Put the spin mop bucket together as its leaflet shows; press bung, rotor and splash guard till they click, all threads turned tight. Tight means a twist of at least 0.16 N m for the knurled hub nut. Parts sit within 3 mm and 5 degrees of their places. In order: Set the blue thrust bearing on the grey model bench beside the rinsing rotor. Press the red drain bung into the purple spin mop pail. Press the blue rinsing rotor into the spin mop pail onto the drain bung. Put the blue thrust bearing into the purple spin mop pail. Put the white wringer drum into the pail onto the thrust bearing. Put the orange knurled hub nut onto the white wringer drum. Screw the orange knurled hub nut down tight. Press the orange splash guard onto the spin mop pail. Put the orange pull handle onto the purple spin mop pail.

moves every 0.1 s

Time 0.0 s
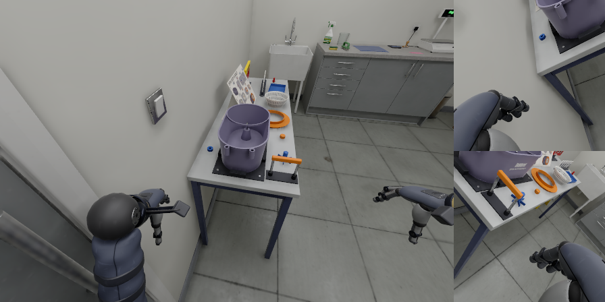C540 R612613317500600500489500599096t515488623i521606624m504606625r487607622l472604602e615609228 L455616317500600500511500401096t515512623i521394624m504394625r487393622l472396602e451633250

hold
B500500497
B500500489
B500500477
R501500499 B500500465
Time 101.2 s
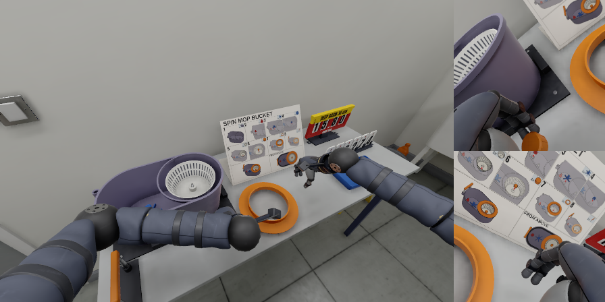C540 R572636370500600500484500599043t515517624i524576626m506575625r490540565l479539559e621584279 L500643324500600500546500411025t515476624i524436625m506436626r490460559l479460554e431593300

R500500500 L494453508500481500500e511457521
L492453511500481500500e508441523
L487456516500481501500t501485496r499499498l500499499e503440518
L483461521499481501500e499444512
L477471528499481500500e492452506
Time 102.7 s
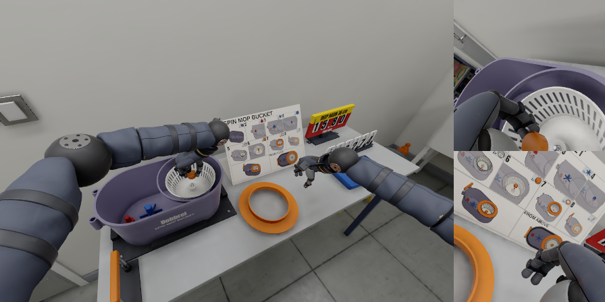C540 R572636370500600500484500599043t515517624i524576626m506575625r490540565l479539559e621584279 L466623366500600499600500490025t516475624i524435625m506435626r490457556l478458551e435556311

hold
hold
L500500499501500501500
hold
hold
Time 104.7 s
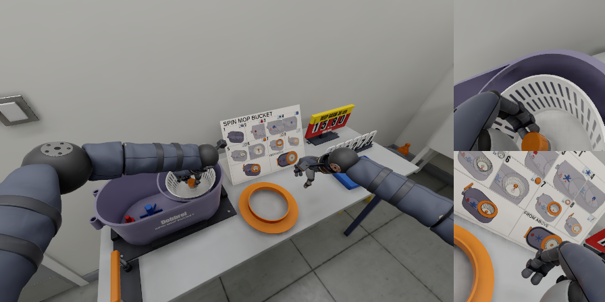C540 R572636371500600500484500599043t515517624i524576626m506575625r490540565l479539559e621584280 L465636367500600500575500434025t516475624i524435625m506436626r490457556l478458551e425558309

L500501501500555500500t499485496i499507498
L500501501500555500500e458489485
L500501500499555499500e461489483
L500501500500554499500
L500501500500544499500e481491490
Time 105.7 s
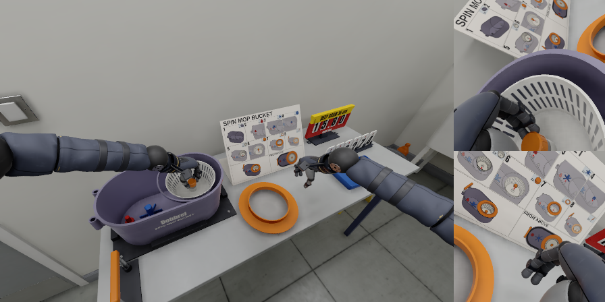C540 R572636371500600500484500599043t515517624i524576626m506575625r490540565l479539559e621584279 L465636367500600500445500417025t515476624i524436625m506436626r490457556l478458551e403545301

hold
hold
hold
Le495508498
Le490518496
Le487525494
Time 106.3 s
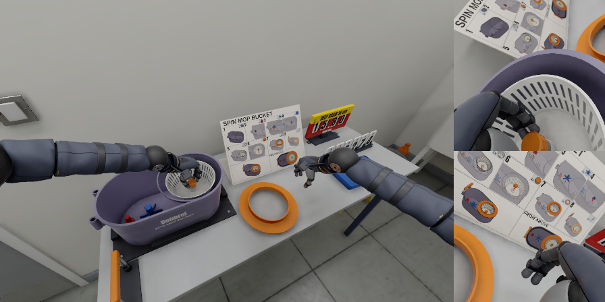C540 R572636371500600500484500599043t515517624i524576626m506575625r490540565l479539559e621584279 L465636367500600500445500416025t515476624i524436625m506436626r490457556l478458551e401548300

Re500500500 Le488527494
Le491525494
Le491526493
Le494526494
Lt501485497m500507497
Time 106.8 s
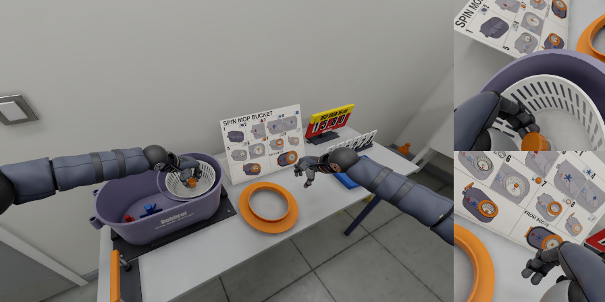C540 R572636371500600500484500599043t515517624i524576626m506575625r490540565l479539559e621584280 L465636367500600500445500416025t515476624i524436625m506436626r490457556l478458551e396562296

hold
hold
hold
L500501499499499500500t501489498i499504499m500505498
L500500499499496500500t500497500i500501500m500502500
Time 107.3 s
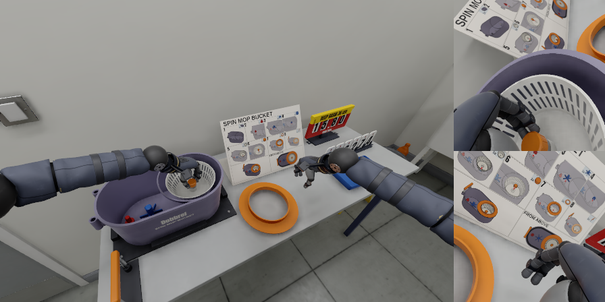C540 R572636371500600500484500599043t515517624i524576626m506575625r490540565l479539559e621584279 L465636367500600500446500416025t515476624i524435625m507435626r490457556l478458551e396563296

L500501499499483500500t500501500i500499500m500499500e500508499
L500501499500469501500t500503500i500498500m500498500
L500501499500459501500t501504500i500497500m500497500
L500499501501452500500t501505500i500495500m500496499
L500499501501447500500t500502500i500493500m500493499r500501502l500501501
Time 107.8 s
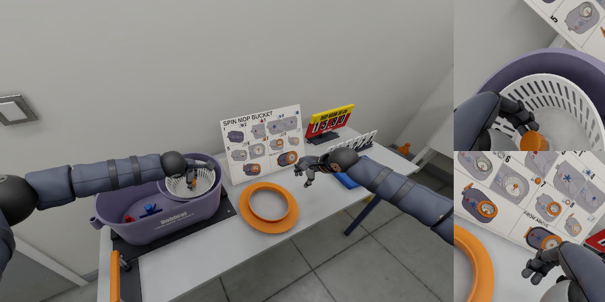C540 R572635371500600500484500599043t515517624i524576626m506575625r490540565l479539559e621584279 L465636367501600499511499401035t516480624i524431625m507430626r490457556l478458551e400568298

L500499501500445500500i500495500m500495499r500502506l501502505e539510518
L501499501500445501500r500502504
L501499500500446501500r500502507l501502504
L500500499499446501500t500499500l500501504e551510514
L500500500499445501500r500500505l500500504
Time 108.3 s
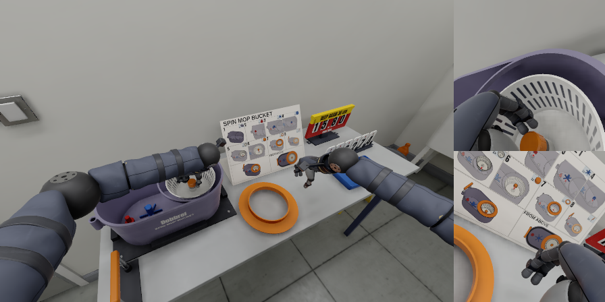C540 R572636370500600500484500599043t515517624i524576626m506575625r490540565l479539559e621584279 L465636367501600500590499457038t515480624i524427626m507426625r490460564l478461557e423574306

L500499500500447501500r500500502
L500500499500450500500m500501500r500500501e550501506
L500501499499455500500e548492504
L500499499500473500500
L499499499500490501500
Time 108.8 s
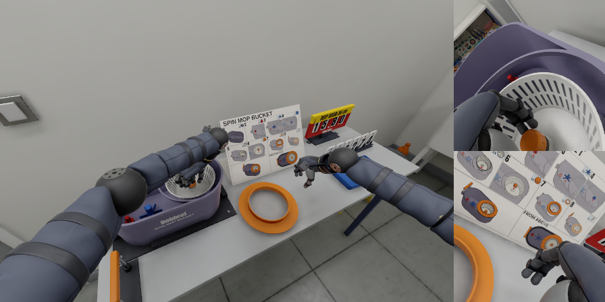C540 R572636370500600500484500599043t515517624i524576626m506575625r490540565l479539559e621584279 L465636367500600500596500528038t515480624i524427626m507427625r490460566l478461559e446574308

hold
hold
hold
hold
Lt500495500i499506500m500504500
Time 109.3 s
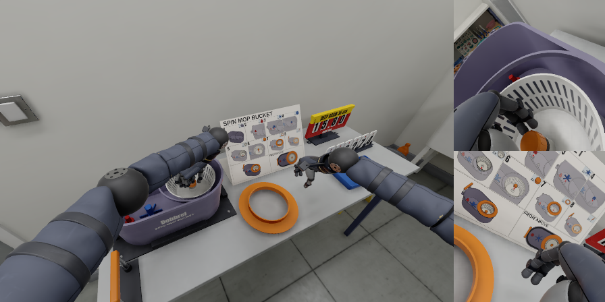C540 R572636370500600500484500599043t515517624i524576626m506575625r490540565l479539559e621584279 L465636367500600499596500529037t515479624i524427626m507427625r490460566l478461559e447574308

hold
Lt500495500i500506500m500504500
Lt499496500i500506500m500504500
Lt499501500i500506500m500504500
Li500501500m500504501
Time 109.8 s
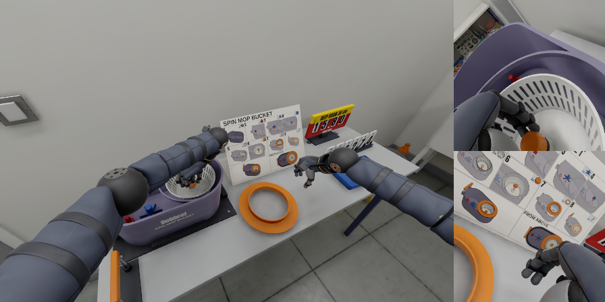C540 R572636371500600500484500599043t515517624i524576626m506575625r490540565l479539559e621584279 L465636367500600499596500529028t515477625i524434626m507433625r490460566l478461559e447574309

Lt500495499i500503499m500501500
L501500500t501489498i499504499m500501499r500500498l501500499
Lt501486497i499505498m500502498r500500497l501500497
Lt501490498
L500500500500511500500i499506498m499504498r500500497l501500497e486497500
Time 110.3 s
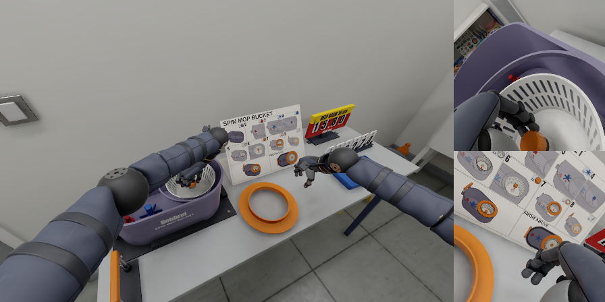C540 R572636370500600500484500599043t515517624i524576626m506575625r490540565l479539559e621584279 L465636367500600499596500527026t515474624i524434625m507432625r490460563l479461557e447574308

L500500500501529499500i499507499r500500497l501500498
L500499500501542499500m500505499l500500498
L500499500500548500500t500491498r500500497l500500498e454491497
L500500501500550500500t500490498i499507498l500500498
L500500500500550500500t500489497r500499497l500499498
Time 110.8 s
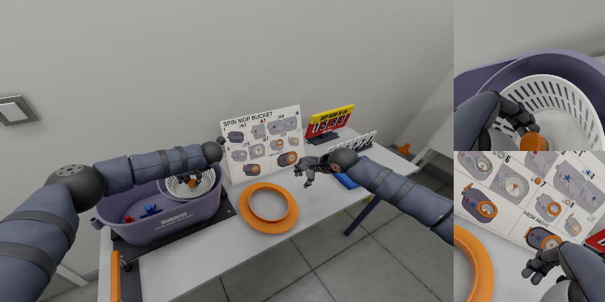C540 R572636371500600500484500599043t515517624i524576626m506575625r490540565l479539559e621584279 L465636367500600500585500448025t515474624i524435626m506433625r490460559l479461553e426571308

L500500500500550500500t501487497m500505498l500499498e456487490
L500500500500551500500
L500500500500551500500r499499499l500499499e459488485
L500500500500550499500l500499499
L500500500500549499500e468490484
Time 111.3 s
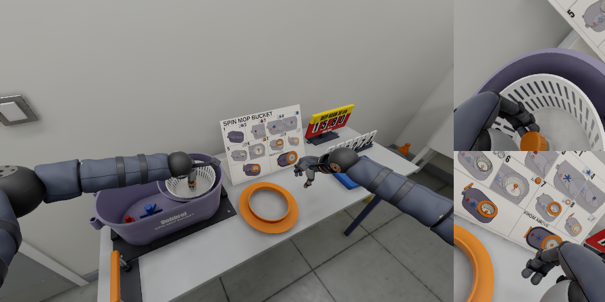C540 R572636371500600500484500599043t515517624i524576626m506575625r490540565l479539559e621584279 L466636367500600499507499400025t515474624i524435626m506434625r490459557l478459551e404565301

L500500500500547499500i499507498r500499499l500499499
L500500500500544500500e487483494
L500500500500537499500
L500500500500530499500
L500500500500527500500
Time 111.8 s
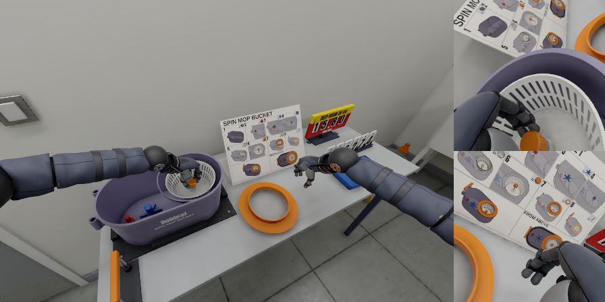C540 R572636370500600500484500599043t515517624i524576626m506575625r490540565l479539559e621584279 L465636366500600499441499419025t515474624i524435626m506433625r490458556l478458551e396558297

L500500501500528500500
L500500501500529500500
L500500500501529499500e502532497
L500500500501530499500e507538498
L500500500500536500500e519536503
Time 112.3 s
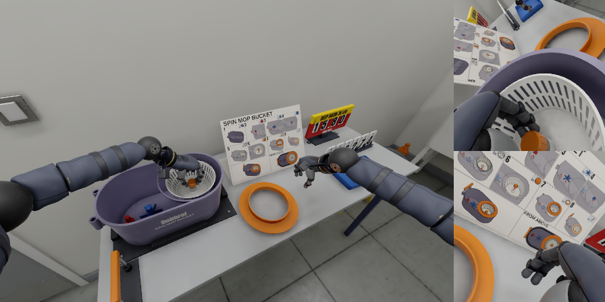C540 R572636371500600500484500599043t515517624i524576626m506575625r490540565l479539559e621584279 L466636367500600500408500462025t516474624i524435626m506434625r490458556l478458551e398570296

L500500500500543500500
L500500500500546500500
L500500500500546500500
L500500500500537500500
L500500500500520500500
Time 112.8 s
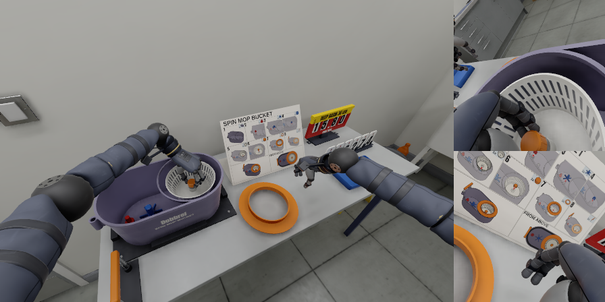C540 R572636370500600500484500599043t515517624i524576626m506575625r490540565l479539559e621584279 L465636367501600500406501534025t516474624i524435626m506434625r490458556l478458551e419576305

Lt498488497r500499500
L500500500500501501500
L500500500
Lt499493498i499504499m500502499
L500500500500499501500t501499500i500501500m500501500
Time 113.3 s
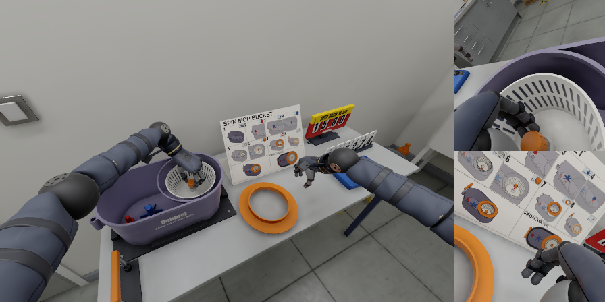C540 R572636371500600500484500599043t515517624i524576626m506575625r490540565l479539559e621584279 L465636367500600500407500536025t515475624i524435626m506434625r490457556l478458551e422575306

L500500500500490500500t501501500i500499500m500499500r500501500
L500500500500474500500t501502500i500497500m500497500
L499500500500461500500t500503500i500496500m500496500e451502480
L499499499500455500500t500504500i500493500m500495500r500501502l500501501
L500499499500455500500m500496500r500501504l500502504
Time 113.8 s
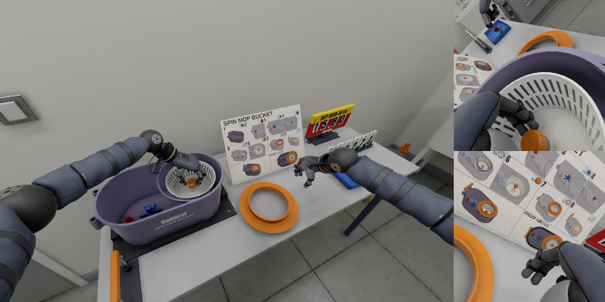C540 R573636370500600500484500599043t515517624i524576626m506575625r490540565l479539559e622584279 L465636367499600500403499477036t516479625i524428626m506429625r490459557l478459551e405575298

L501499500500459499500t499501500l501503504
L501500500500464499500r500501506l501501505
L501500500500467499500
L501500500500467500500r500500504l500500503
L500500500500466500500r500500502
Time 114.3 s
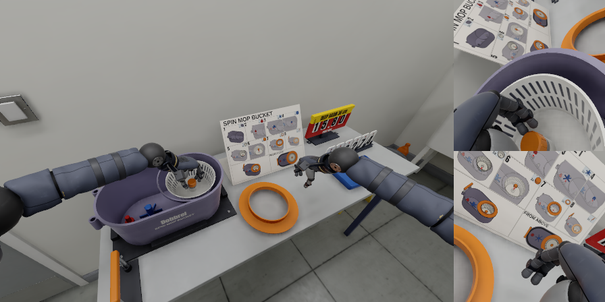C540 R572636371500600500484500599043t515517624i524576626m506575625r490540565l479539559e621584279 L466636367500600500437500422038t515480625i524426626m506427625r490460564l478461557e395570294

L500500500500465500500i499501500r500500502l500500502
L500500501500461500500
L500500501500456500500
L500499501500453500500
L500499501500450500500
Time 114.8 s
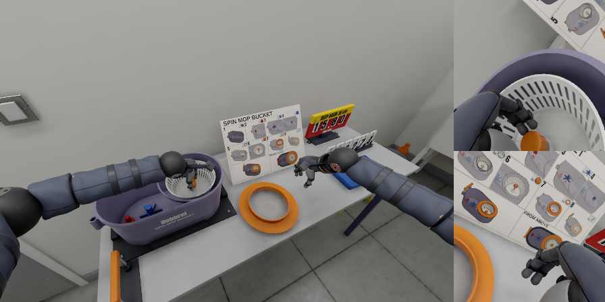C540 R572636371500600500484500599043t515517624i524576626m506575625r490540565l479539559e621584279 L466636367501600500510500400037t515480625i523427626m506427625r490460566l478460559e400574296

L500500501500449500500e537510517
L500501501500449501500
L500501500499449501500
L500501499499448500500e548508514
L500500499499448500500
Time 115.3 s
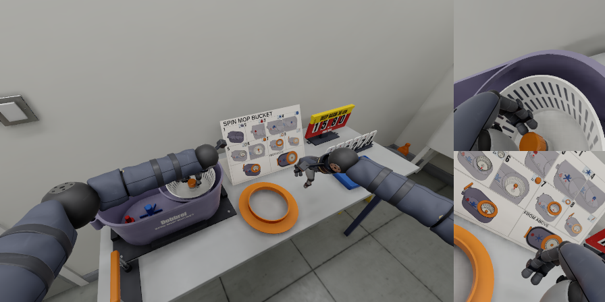C540 R572636370500600500484500599043t515517624i524576626m506575625r490540565l479539559e621584279 L465636367501600501587500450037t515480625i523427626m506427625r490460566l478460559e421580304

L499500499499449501500
L500501499498450501500
L500501498499452500500e549489507
L500501498499465500500
L499499500500484500500
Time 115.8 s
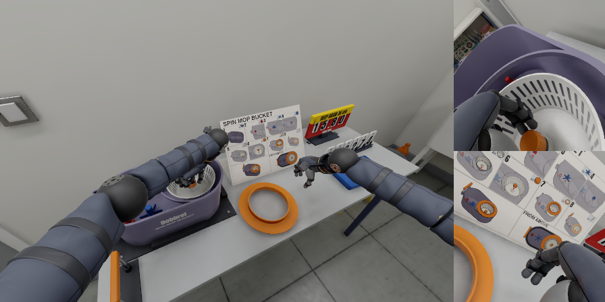C540 R572636370500600500484500599043t515517624i524576626m506575625r490540565l479539559e621584279 L465637367500600499596500526037t515480625i523427626m506427625r490460566l478460559e446578307

hold
hold
hold
hold
Lt500494500i500506500m500504501
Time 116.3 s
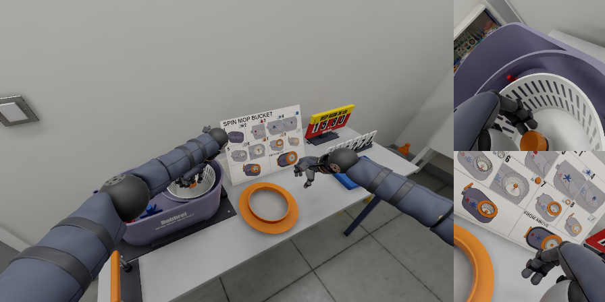C540 R572636370500600500484500599043t515517624i524576626m506575625r490540565l479539559e621584279 L465637367500600500596500527037t515480625i523427626m506427625r490460566l478460559e447578307

hold
Li500506500m500505500
Lt500495500i500506500m500506500
Lt500500499i500502500m500506500
Lt500497499i500503499m500501499
Lt501492498i500504498m500502498r500500499l501500499
Lt501487497i499506498m500504497r500500497l501500497
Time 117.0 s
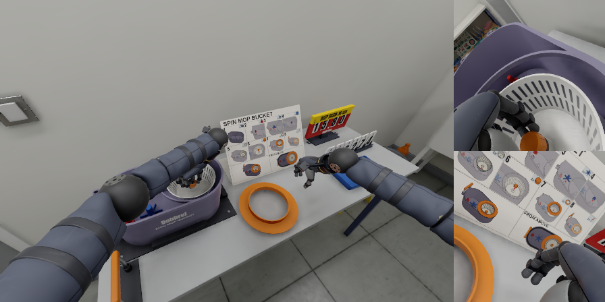C540 R572636371500600500484500599043t515517624i524576626m506575625r490540565l479539559e621584279 L465637367501600500596500527027t515475624i524434626m506432625r490460566l478460559e447578307

L501499500500504500500t501487497m500505498e495496502
L500499501501523501500r500500497e474493503
L500499501501541501500i499507498m500506498r500500497l500500498
L500499499500549500500l500500498
L500499499499550500500r500500497l500499498e452491495
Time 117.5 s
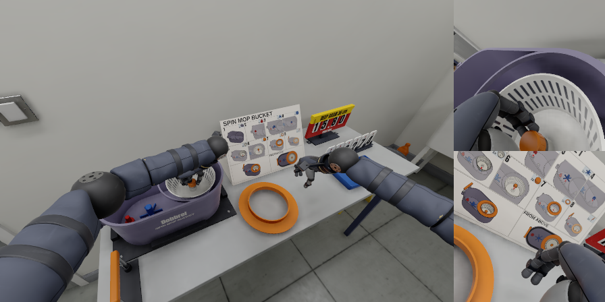C540 R572636370500600500484500599043t515517624i524576626m506575625r490540565l479539559e621584279 L465636367500600500597500477025t516474624i524434625m506432625r490460561l479460555e432576307

L500499499499551500500t500491498i499506499m500505499r500500497l500499498
L500499499500551500500t500489498l500499498
L500499499500550499500m500505498r500499498l500499498
L500499499500550499500t499489497i499507498l500499498
L500500499500551500500r499499499
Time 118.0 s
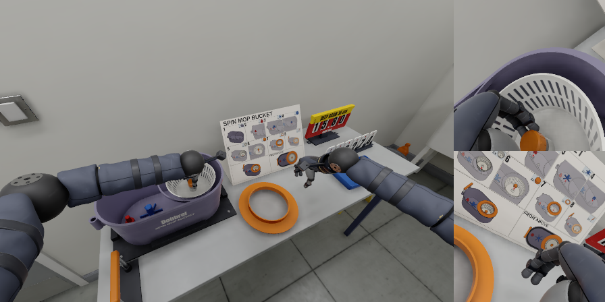C540 R572636370500600500484500599043t515517624i524576626m506575625r490540565l479539559e621584279 L466636367500600500538500407025t516473624i524433626m506432625r491459558l478459552e408571301

L500500499500550500500e468489485
L500499499500546499500r499499499
L499500499500543499500
L499500500500539499500
L499500500499534499500t500490498m500506498r500498499
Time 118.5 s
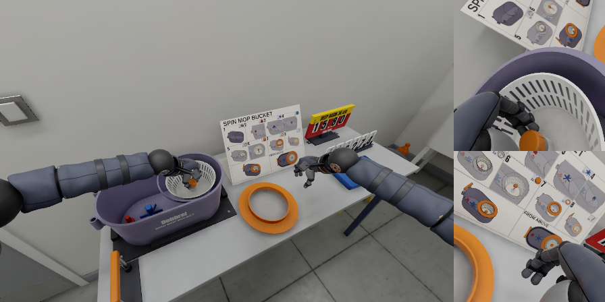C540 R572636370500600500484500599043t515517624i524576626m506575625r490540565l479539559e621584279 L466637366499600500455500411025t515473624i524433626m506432625r490458557l478458551e395566295

L499500500499531500500
L499500500500530500500
L499499501500531499500
L499499501499532499500e509522501
L500499501499534499500e516531502
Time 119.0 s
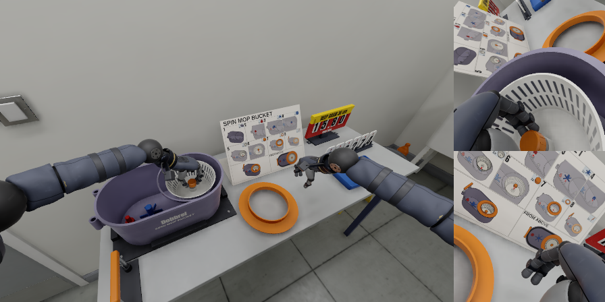C540 R572636371500600500484500599043t515517624i524576626m506575625r490540565l479539559e621584279 L465637366499600500413499450025t516473624i524433626m506432625r490457556l478458551e397570295

L499500500500540500500
L499500500500545500500
L499500500500546500500
L499500500500544500500
L500500500500530500500
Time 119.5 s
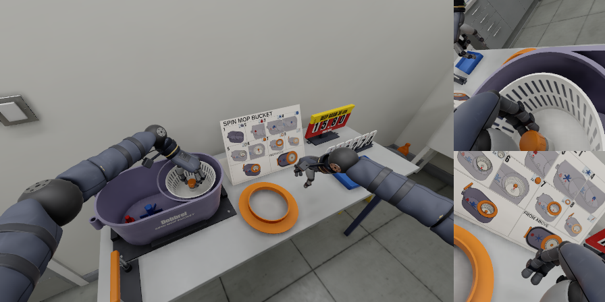C540 R572636370500600500484500599043t515517624i524576626m506575625r490540565l479539559e621584279 L465637366500600500404500526025t516473624i524434625m506432625r490457556l478458551e418576304

L500499499500512500500
hold
Lt499490498i500505499m500504499
Lt499493498i500504499m500503499
L500500500t500497500i500502500m500501500
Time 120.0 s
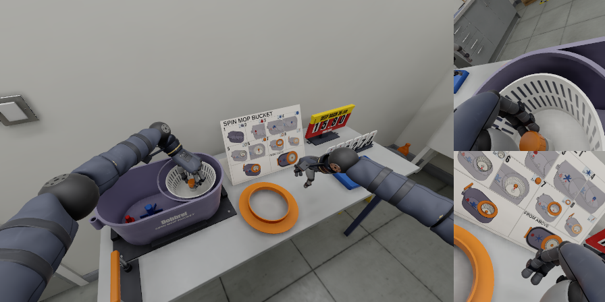C540 R572636370500600500484500599043t515517624i524576626m506575625r490540565l479539559e621584279 L465637366500600500407500536026t515474624i524434625m506432625r490457556l478458551e422575305

L500500500500498500500t501500500i499499500m500500499
L500500500500484500500t501502500i499498500m500498500
L500500500500465500500t500503500i500497500m500497500
L499500500500456500500t500503500i500496500m500495500e449504477
L499499499501455500500t500503500i500495500r500502503l500501503
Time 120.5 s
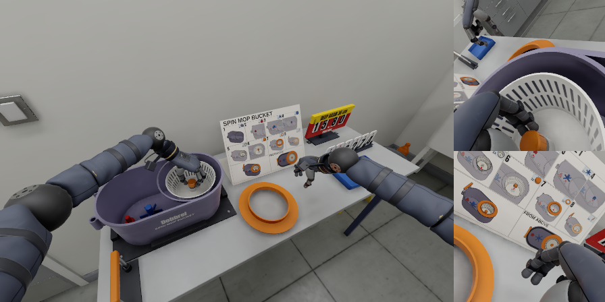C540 R572636370500600500484500599043t515517624i524576626m506575625r490540565l479539559e621584279 L465637367499600499400499495032t515478625i524431626m507429625r490457556l478458551e407577299

L500499500501456500500r500501503
L502499500500459499500r500502506l501502506
L502500500500463499500
L500500500500465500500l500500503
L500500500500465500500r500500502l500500502
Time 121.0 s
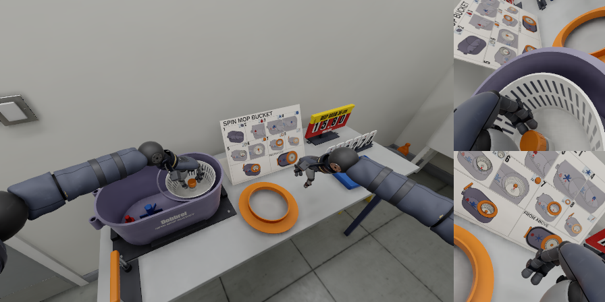C540 R572636370500600500484500599043t515517624i524576626m506575625r490540565l479539559e621584279 L465636367499600500429499429037t515479625i523427626m507427625r490459562l479460557e395573293

L501500500500464500500r500500502l500500502
L500500501500464500500r500500502l501501502
L500499501501459500500r500500502
L500500501501452500500
L500500501501447500500r500501501
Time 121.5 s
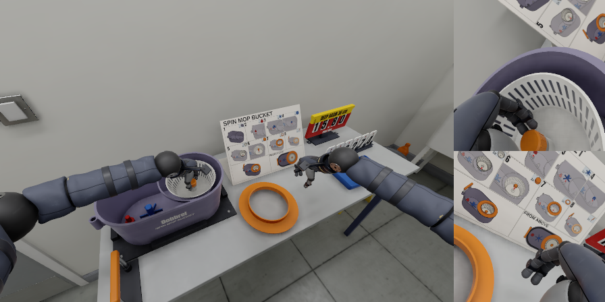C540 R572636371500600500484500599043t515517624i524576626m506575625r490540565l479539559e621584279 L465636367500600500496500400037t515480625i523427626m507427625r490459565l479461560e399577295

L500500501500445500500
L500500501500444500500e545510518
L500500500499444500500
L500500500499444501500
L500501499499444501500
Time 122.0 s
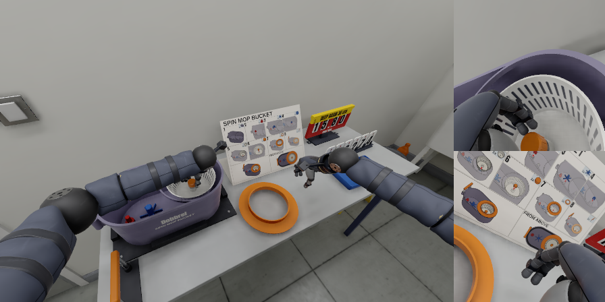C540 R572636371500600500484500599043t515517624i524576626m506575625r490540565l479539559e621584279 L465636367501600500583500445037t515480625i523427626m507427625r490460566l479461560e423583303

L500501499499445501500e555500509
L500500499499446500500
L500499498500459500500e541488507
L500500498500480501500
hold
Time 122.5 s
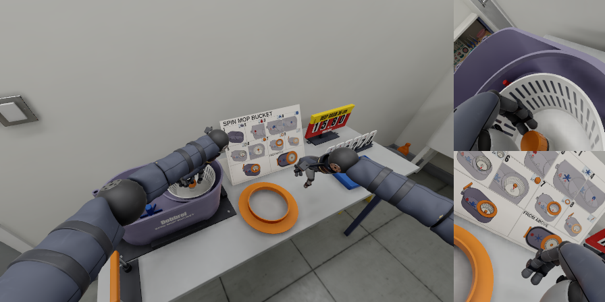C540 R572636370500600500484500599043t515517624i524576626m506575625r490540565l479539559e621584279 L465636367499600500598501521037t515480625i523427626m507427625r490460566l479461560e445581306

hold
hold
Lt500494500i500506500m500504501
hold
Li500506500m500505500
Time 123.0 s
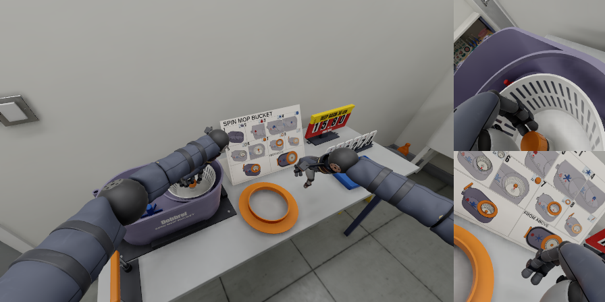C540 R572636370500600500484500599043t515517624i524576626m506575625r490540565l479539559e621584279 L465636367499600500598501521030t515476625i523431626m507430626r490460566l479461560e446581307

Lt500500499i500506500m500506500
Li500506500m500506500
Li500501500m500503500
Lt500493499i500502499m500501499
Lt501488498i500503498m500502498r500499498l500499498
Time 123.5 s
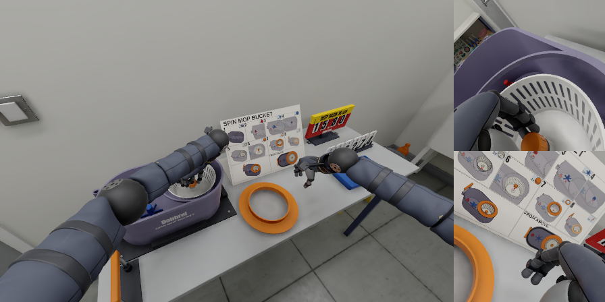C540 R572636371500600500484500599043t515517624i524576626m506575625r490540565l479539559e621584279 L465636367499600500598501521027t515477624i524435626m507434626r490460566l479461560e446581307

Lt501487498i499505498m500503498r500500497l501500497
Lt501489498r500500497l501500497
L500500500500512499500t500490498m499505498r500500497l501500497e486498502
L500500500500533499500i499506498r500500497
L500500500500548499500i499507498r500500497l500500498e450498497
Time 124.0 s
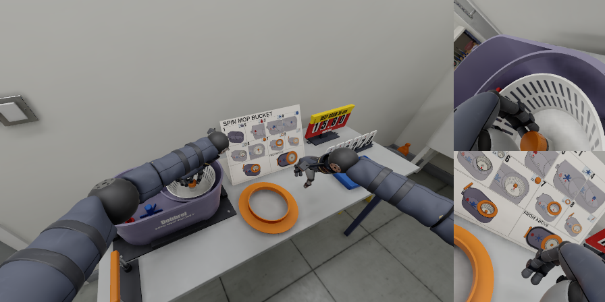C540 R572636370500600500484500599043t515517624i524576626m506575625r490540565l479539559e621584279 L465636367500600500600500498025t515474624i523434625m506433625r490460561l479461555e438581307

L500500499500553500500t501490498r500500497l500500498
L500500499500554500500l500500498
L500500499500555500500t500489498r500499498l500499498
L500500499500555500500
L500500499500555500500
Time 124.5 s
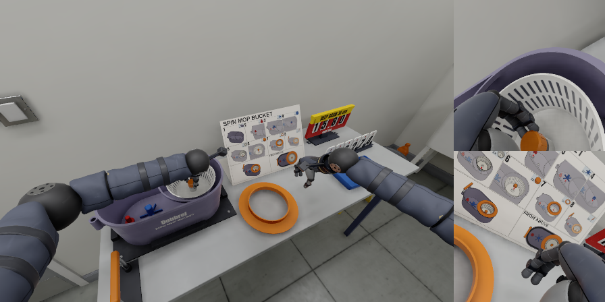C540 R572636370500600500484500599043t515517624i524576626m506575625r490540565l479539559e621584279 L465637367500600500551500414025t516474624i523434625m506434625r490459558l479460552e411578301

L499500499500555499500r500499499l500499499e458489482
L499500499500554499500
L499501499500550499500
L499501499500543499500t499491497i499509498m500506498r499499499l500499499e484488492
L499501499500537499500
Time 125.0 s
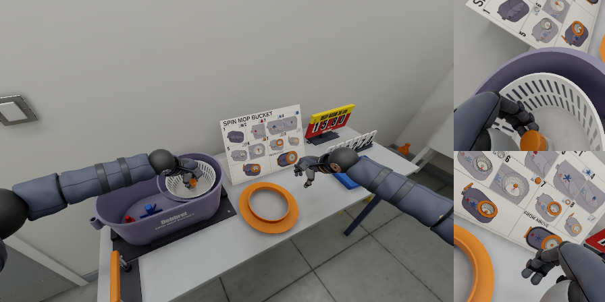C540 R572636370500600500484500599043t515517624i524576626m506575625r490540565l479539559e621584279 L466637366500600499460499408025t516473624i523433625m506433625r490458557l478459551e395572294

L499501500500534499500
L498500501500533500500
L498500501500533500500
L498500501500534499500
L499500501499537499500e519521506
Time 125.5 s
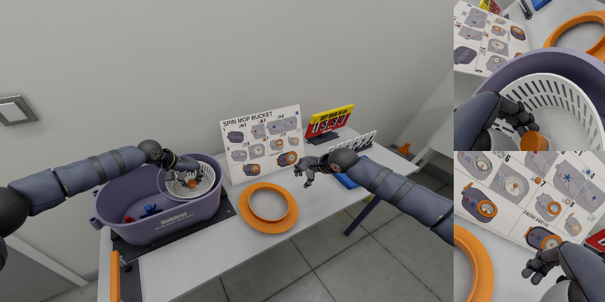C540 R572636371500600500484500599043t515517624i524576626m506575625r490540565l479539559e621584279 L465637366500600500414500450025t515474624i524434625m506433625r490458556l478458551e397573295

L499500501499541500500e530527509
L499500500499544499500
L499501500500545499500
L499501501500544500500
L499500500500529500500
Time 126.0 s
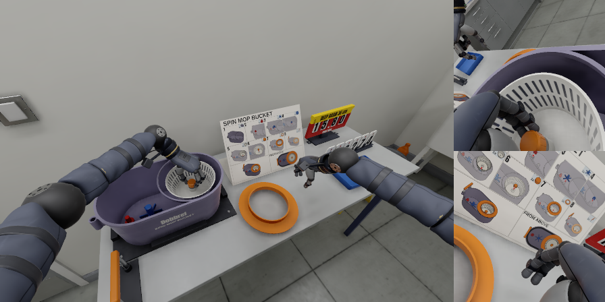C540 R572636371500600500484500599043t515517624i524576626m506575625r490540565l479539559e621584279 L465637367500600500404501527025t515474624i524434625m506433625r490458556l478458551e418578304

L499500500500511500500
L499500500
hold
Lt499492499i499506499m501504499r500499500
Lt500497500i500502500m500502500
